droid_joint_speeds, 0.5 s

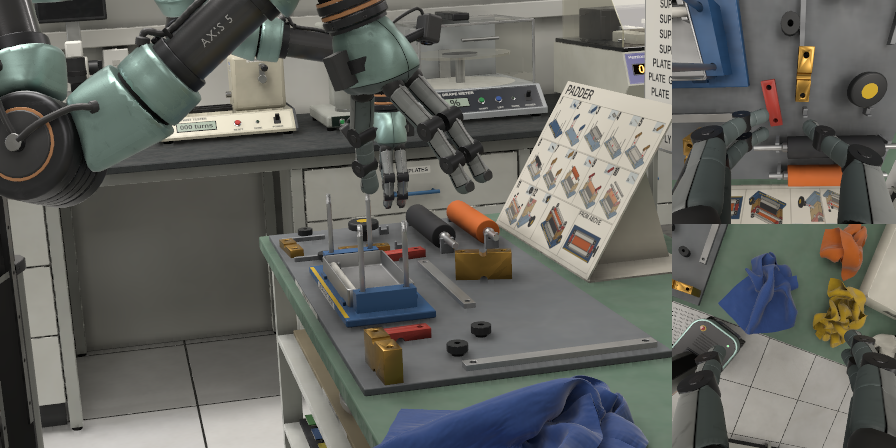R joints 11 18 120 23 -111 57, 489 -279 1136, 31 6 -95, 67 -72 17, 126, tips 0 -75 146, 12 74 147, -12 74 147. L joints 1 48 70 50 -78 -91, 393 573 936, 0 -1 -100, -25 97 -1, 37, tips 0 30 145, 12 -24 146, -12 -24 146. Torso joints 923. Base. Camera 552 -1286 1332, -13 96 -23, 99 12 -5

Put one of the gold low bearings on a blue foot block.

[0.00, 0.00, 0.00, 0.00, 0.00, 0.00, 0.00, 0.000, 0.000, 0.000, 0.000, 0.000, 0.000, 0.000, 0.000, 0.000, 0.07, -0.08, -0.17, -0.07, 0.07, -0.08, 0.68, 0.000, 0.006, 0.003, 0.000, -0.009, 0.002, 0.000, -0.009, 0.002, 0.000, 0.000, 0.000, 0.000]
